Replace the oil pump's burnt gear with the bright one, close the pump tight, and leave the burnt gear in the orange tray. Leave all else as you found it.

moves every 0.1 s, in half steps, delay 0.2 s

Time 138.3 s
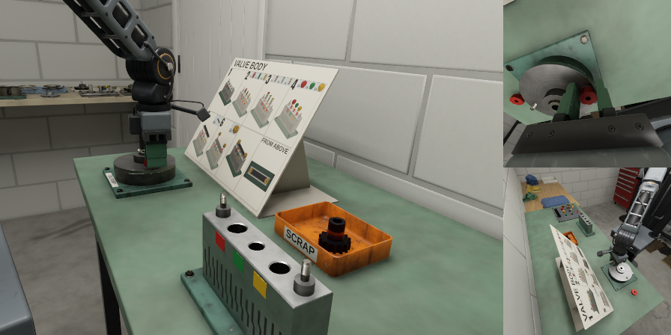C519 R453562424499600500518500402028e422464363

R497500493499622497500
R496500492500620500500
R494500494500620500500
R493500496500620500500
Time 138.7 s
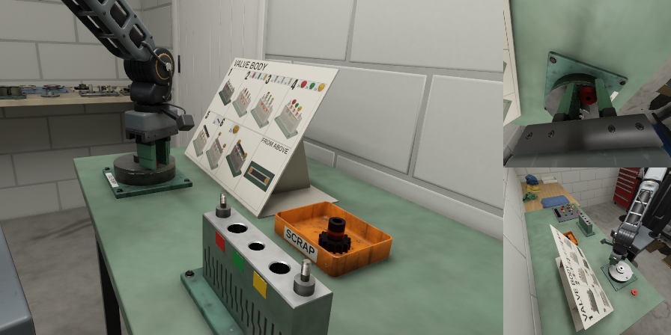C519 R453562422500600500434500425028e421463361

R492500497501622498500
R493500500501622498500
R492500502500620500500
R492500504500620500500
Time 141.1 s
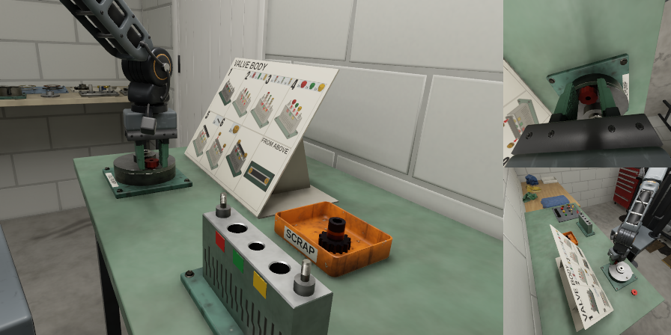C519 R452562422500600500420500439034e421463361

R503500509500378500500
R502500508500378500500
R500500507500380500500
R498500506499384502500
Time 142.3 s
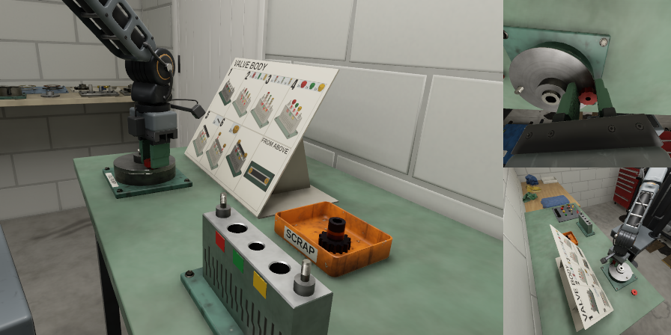C519 R453562425500600500571501430028e421464363

R503500495500574500500
R503500492498600499500
R501500491498612499500
R501500491498620499500
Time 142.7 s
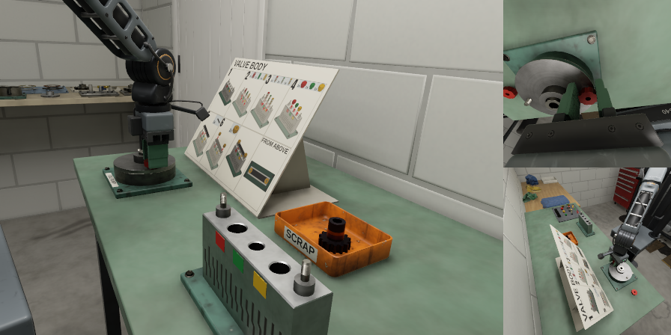C519 R453562425499600500533501405028e422464363

R498500492498622499500
R496500492498620499500
R494500494498620499500
R493500496500620500500
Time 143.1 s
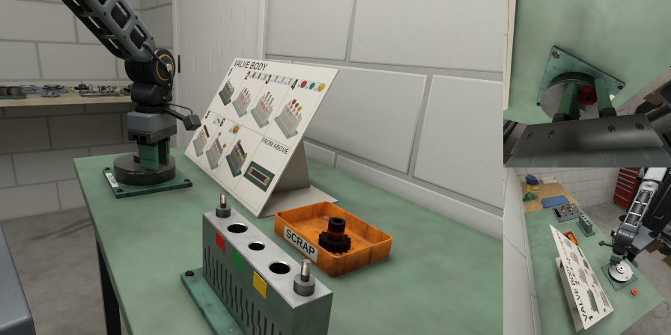C519 R453562423500600500447500415028e421464362

R493500496500620500500
R492500497501622498500
R493500500501620498500
R493500503500606500500
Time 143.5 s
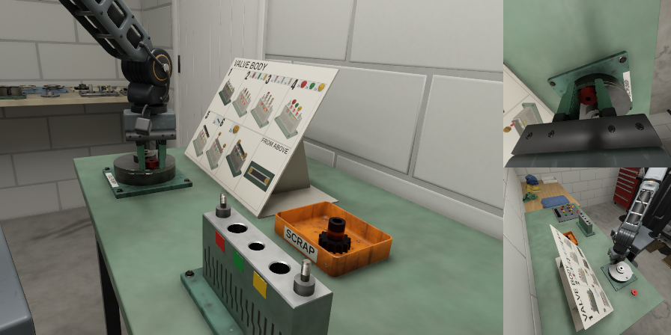C519 R452562422499600500401500488028e421463361

R495500504498588499500
R496500502498562499500
R499500502501540498500
R499500502501530498500
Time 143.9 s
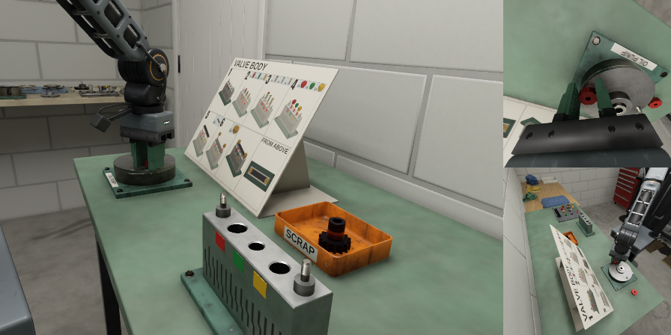C519 R450563422499600500414499551028e420463361

R499500502500530500500
R499500502500532500500
R499500502500532500500
R501500503500532500500
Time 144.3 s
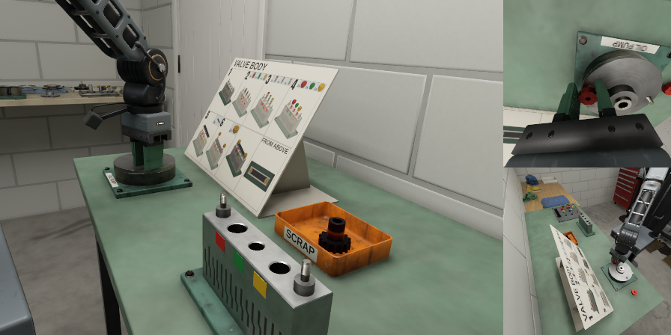C519 R450563422500600500428499569028e420463361

R501500503500532500500
R500500500500490500500
R501500498500478500500
hold
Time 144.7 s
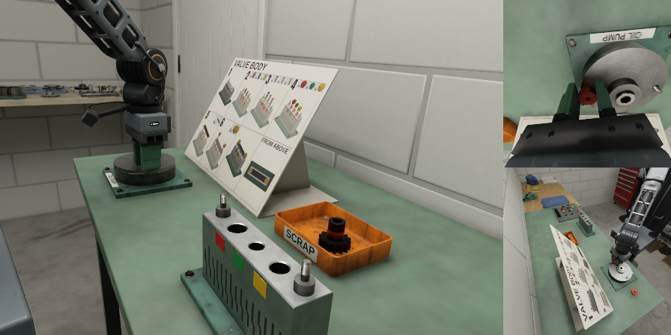C519 R450563423499600500437499578028e420463361

hold
hold
R500500500500508500500
R498500499498516499500
R498500499498522499500
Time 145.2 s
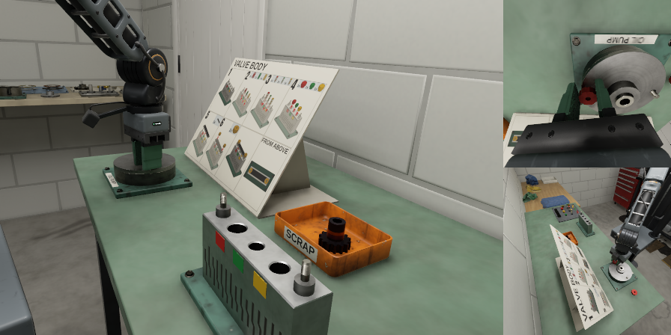C519 R450563422499600500435499576028e420463361

R498500499498522499500
R498500499498516499500
hold
hold
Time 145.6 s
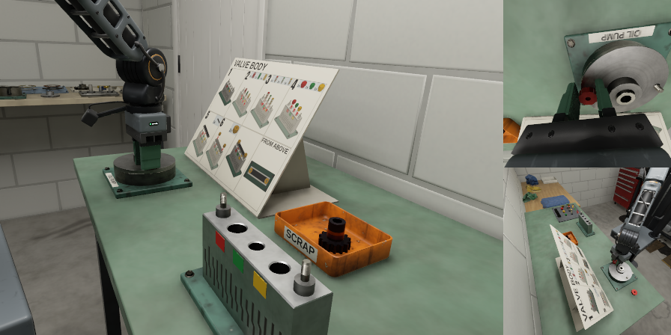C519 R450563423500600500445500583028e420463361

hold
hold
R501500498500502500510
R501500498500502500506
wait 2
R500498500
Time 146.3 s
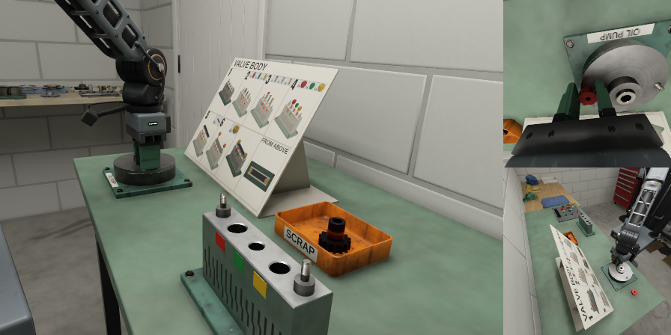C519 R450563422500600500446500584034e420463361

hold
R500488500
R500468500
R496452507500484500500
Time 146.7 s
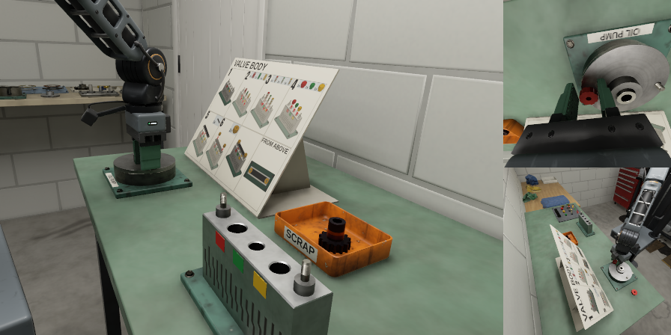C519 R450562422500600500446500584034e419463361

R489452517500458500500
R484466528500430500512
R480484534500410500500
R476498539499400502500
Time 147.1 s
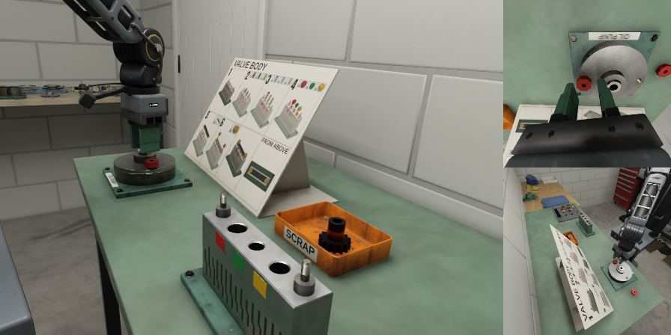C519 R447552426500600500424500565034e417461358

R475504541499396502500
R475506541500396500500
R476506539500396500500
R476504539500396500500
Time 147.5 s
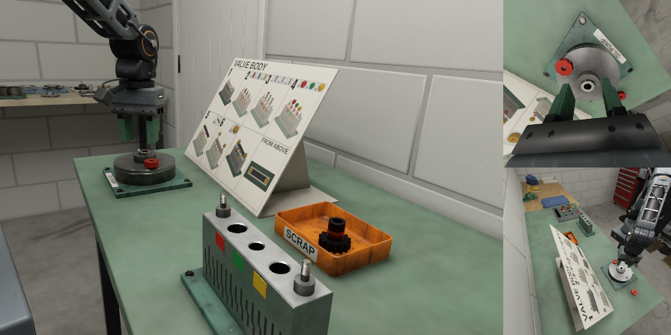C519 R442553434500600500400500495046e417464364

R476506539500396500500
R476506539499396502500
R476504539499396502500
R475504541500396500500
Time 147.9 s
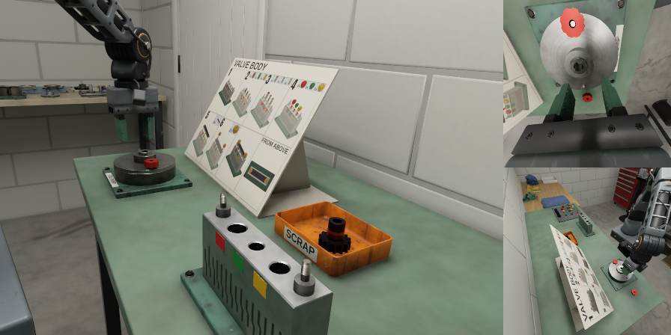C519 R437554443500600500432500427046e416467370

R476504539500396500500
R476506539500396500500
R476506539499396502500
R476506539499398502500
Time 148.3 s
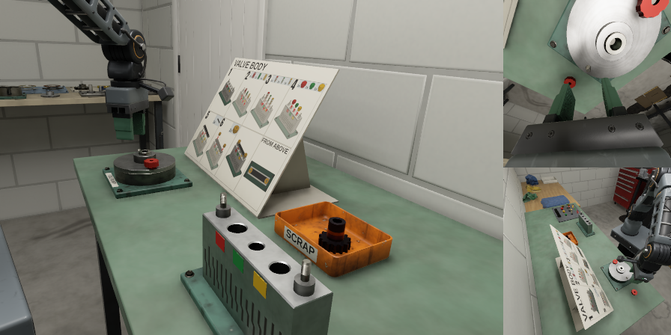C519 R432555452500600500503500400046e414471376

R477508538502400501500
R482514531502416501500
R488518521500444500500
R494516513500470500500
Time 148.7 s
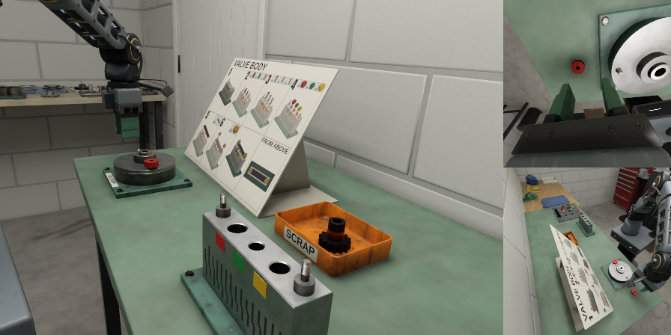C519 R427557459500600500568500426046e413476382

R498508503500488500500
hold
hold
hold
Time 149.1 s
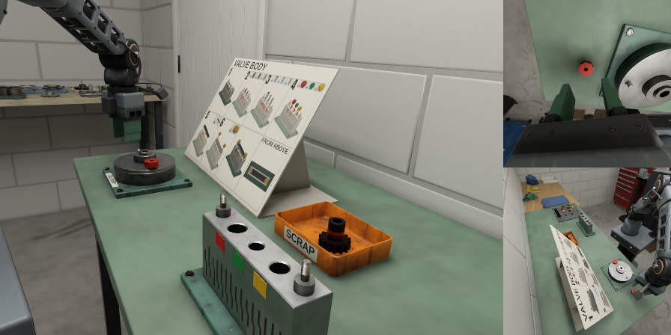C519 R426559461500600500577500436046e413478384

R500500500
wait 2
R500520500
R502540501
R501552503
R501552503
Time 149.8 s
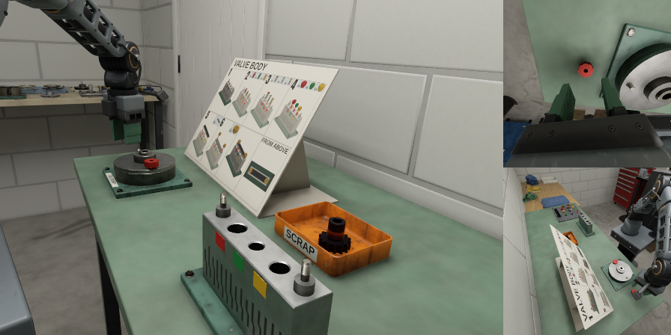C519 R426563461500600500577500436046e413479385

R500546500
R500534500502500501477
R500520500
R500510500
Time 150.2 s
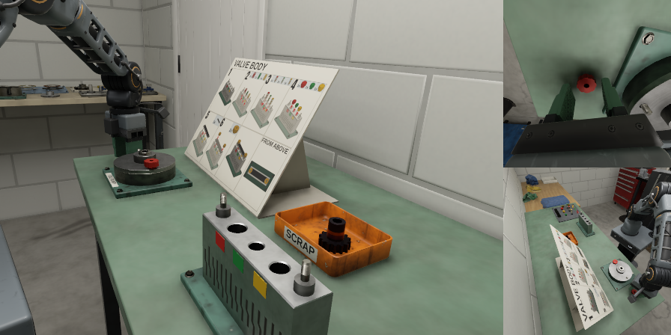C519 R426573461500600500577500436046e414483388

R500504500
hold
hold
hold
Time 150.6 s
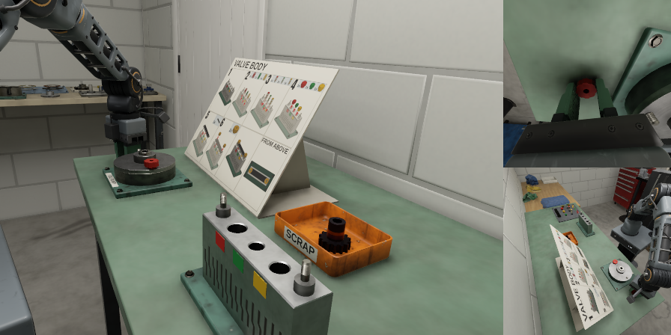C519 R426574461500600500577500436029e414483389

hold
R501478498500500500492
R501452498
R502432497
R504426493
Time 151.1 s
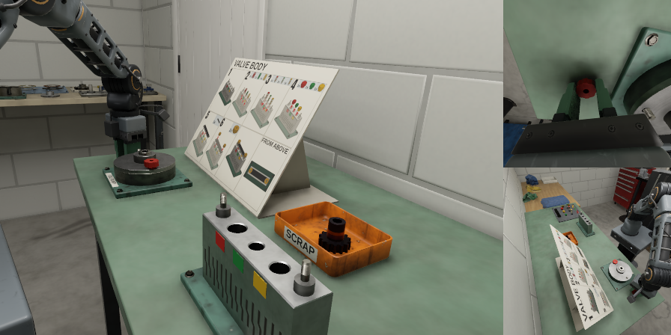C519 R426569461500600500577500436028e414481387

R519436472
R533456450
R542478437
R539496437
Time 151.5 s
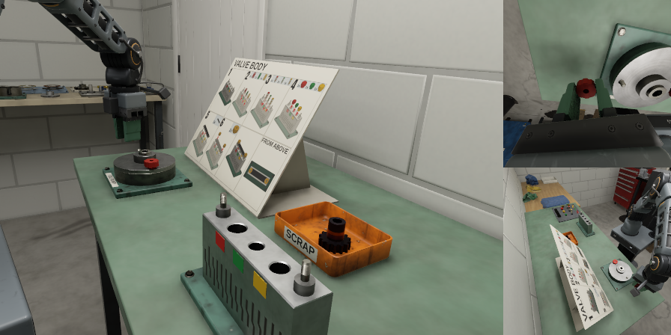C519 R430556455500600501577501436028e414474379

R527512456
R515520477
R506516492
hold
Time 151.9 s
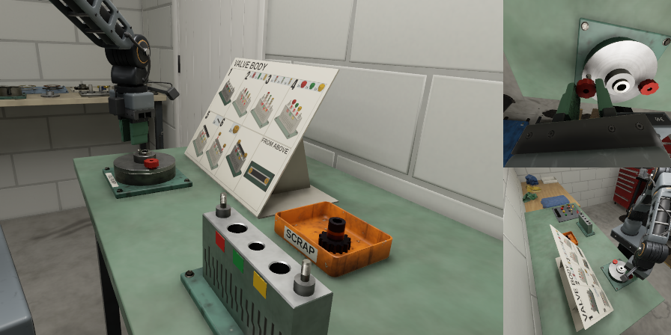C519 R436558446500600501577501436028e416469373

hold
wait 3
R500502500
R500506500
R500510500
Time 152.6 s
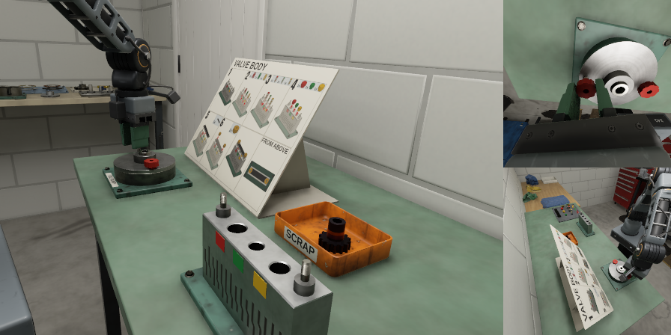C519 R436559446500600500577500436028e416469373

R500512500
R500512500
R500510500
R500506500
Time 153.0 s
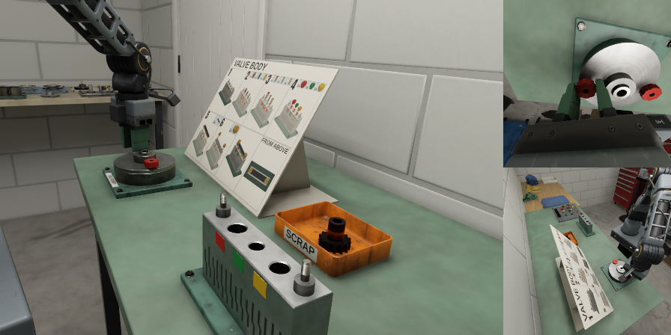C519 R436561446500600500577500436028e417470374

R500506500
hold
hold
R499504502498534499500
R497504505498570499500
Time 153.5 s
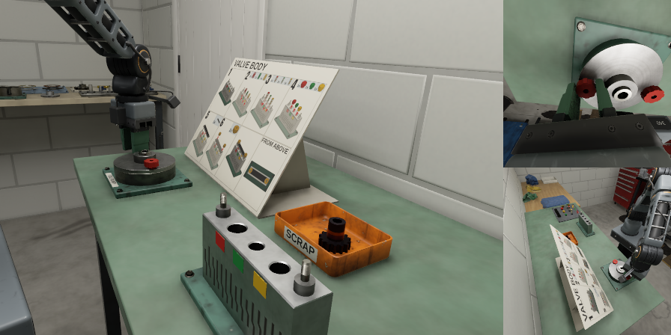C519 R436561446500600501577500436028e417470374

R498504506500598500500
R497504508500612500500
R499504509500620500500
R501504510500622500500
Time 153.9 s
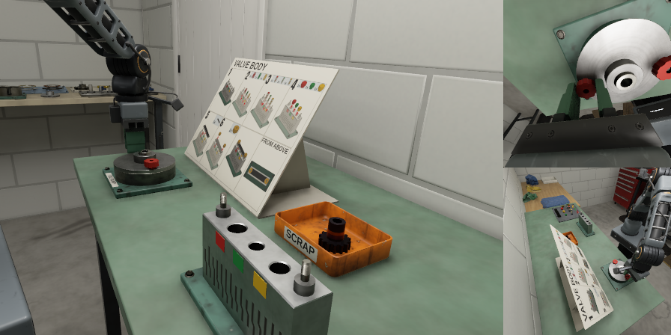C519 R436561447500600500522500402028e416471375

R502504508501622498500
R504504508501622498500
R506504506500622500500
R507504504501622498500
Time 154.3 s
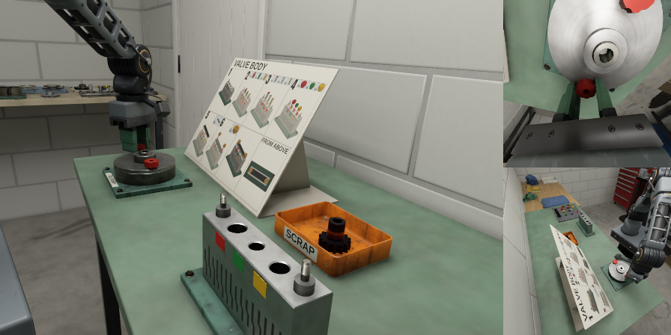C519 R436561448500600500438500422028e417472377

R508504503501622498500
R509504501501622498500
R509504501501622498500
R508502498501622498500
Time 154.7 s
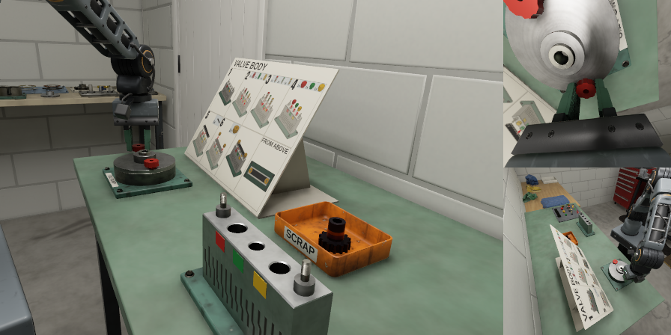C519 R438561449500600500400500499028e417473377

R508502496501624498500
R506502494501620498500
R505502496500604500500
R503502495498584499510
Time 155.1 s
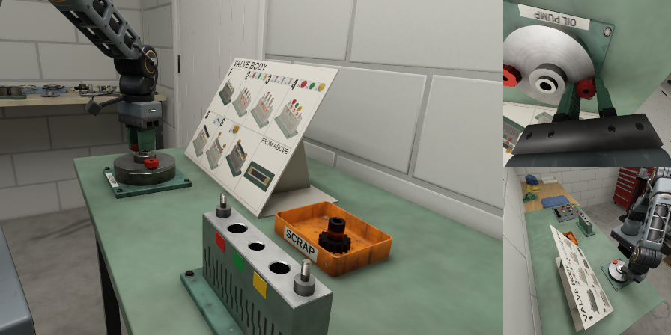C519 R439562448500600500437500578028e418472377

R502502497498552499505
R501502498500520500500
R500502500500504500500
R500502500500496500500
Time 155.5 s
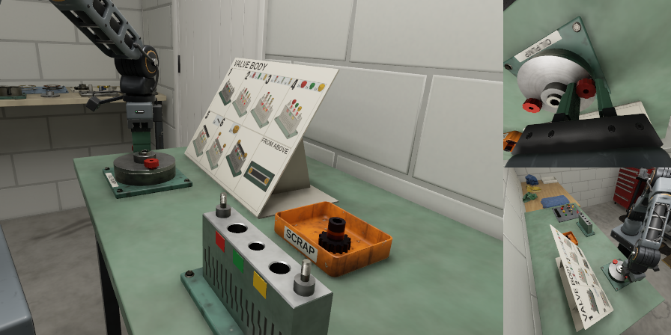C519 R440562448500600500474500597029e418472376

R499500502500472500500
R499500504500442500500
R497500505500412500500
R494500506500390500500
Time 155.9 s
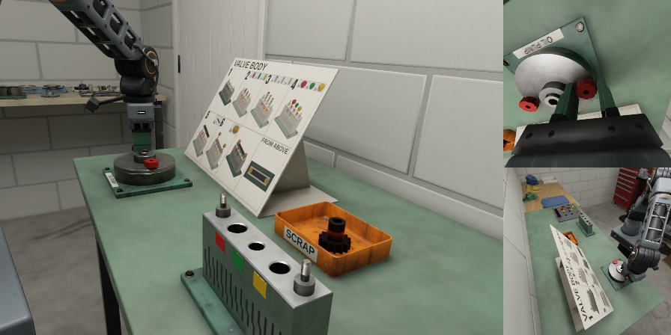C519 R439562448500600500454500589033e418472377

R494498506500380500500
R492500504499378502500
R492500502499380502500
R493500500500380500500
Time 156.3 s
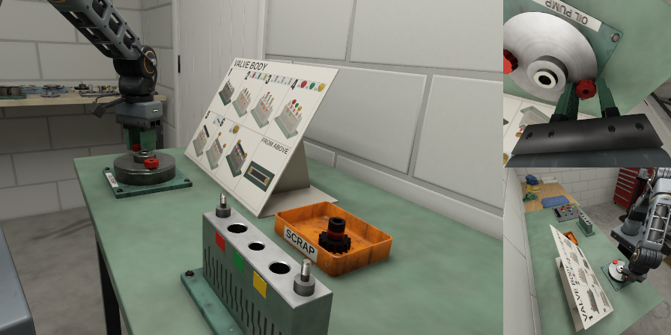C519 R438562449500600500403500524033e418473377

R492498497500380500500
R493498496500380500500
R494500494500380500500
R494500494499378502500
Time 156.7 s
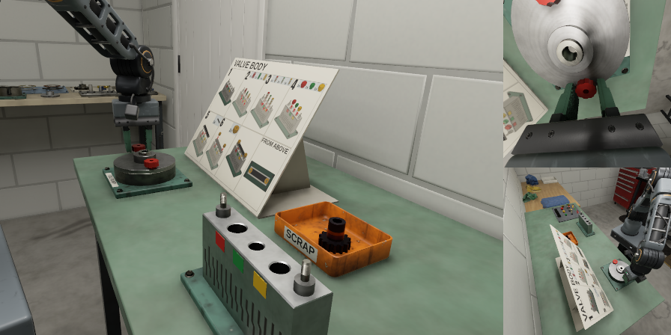C519 R436562449500600500420500440033e417472377

R497500493499378502500
R498498492500380500500
R501498491500380500500
R503498492500382500500
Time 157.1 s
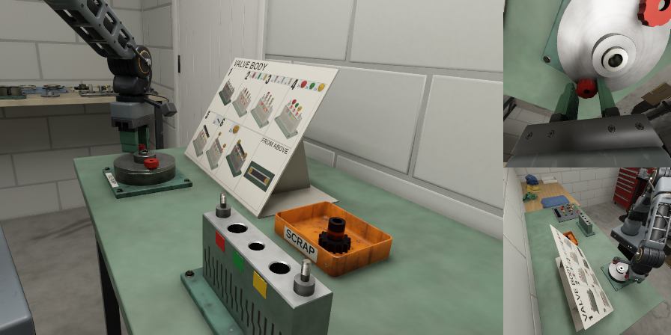C519 R436562447500600500497500400033e416471376

R504500493499400502500
R503500495500424500489
R501500498500456500500
R500500500500482500500
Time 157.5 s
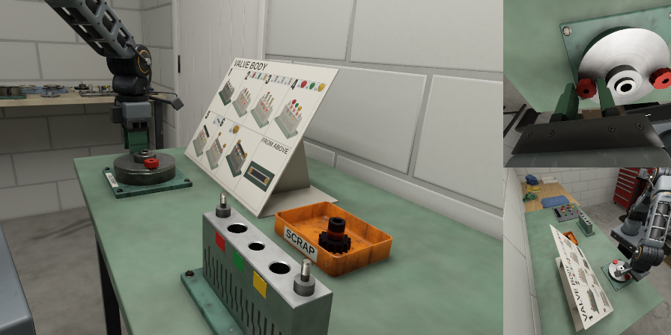C519 R436561446500600500565500424033e417471375

hold
R500500500500506500500
R499500502500530500500
R498502503500558500492
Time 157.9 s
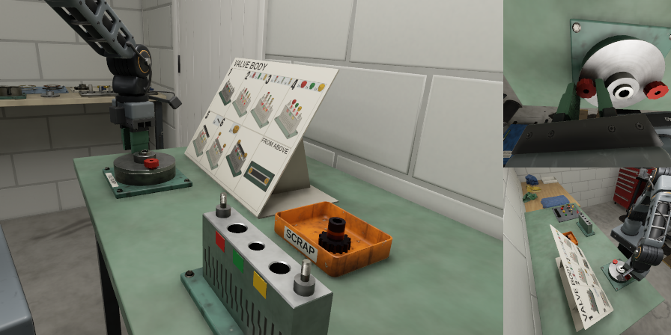C519 R436561446500600500570500428028e417471375

R497502505500588500500
R497502508501608498500
R499502509501618498500
R501502510500620500500
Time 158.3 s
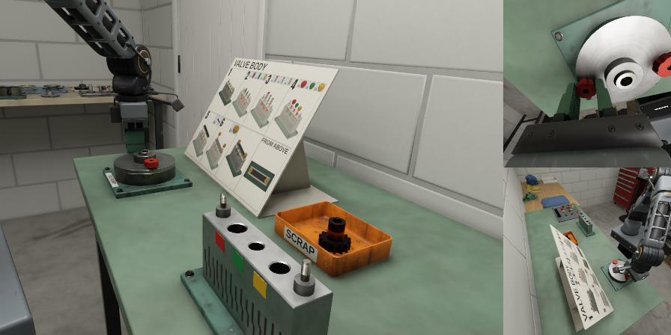C519 R436561447500600500517500402028e416471375

R502502508500622500500
R504502508501622498500
R506500506501620498500
R507500504501620498500
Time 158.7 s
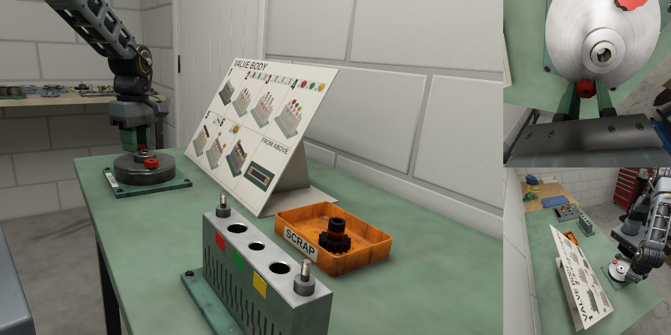C519 R436562448500600499434499425028e417472377

R507500504501622498500
R508502503501622498500
R509502501501620498500
R508502498501620498500
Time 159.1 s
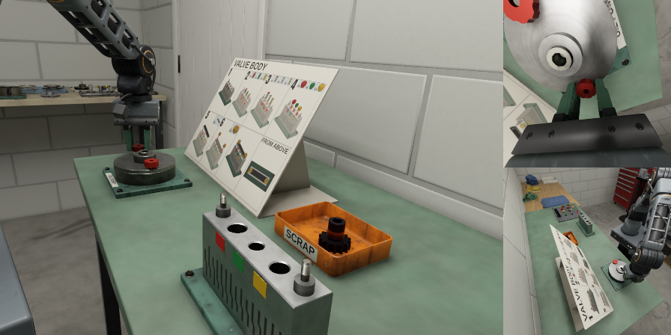C519 R438562449499600500400499505028e418473377

R507502497499620497500
R508502496499618497500
R505500496499600497500
R502500497499576497510
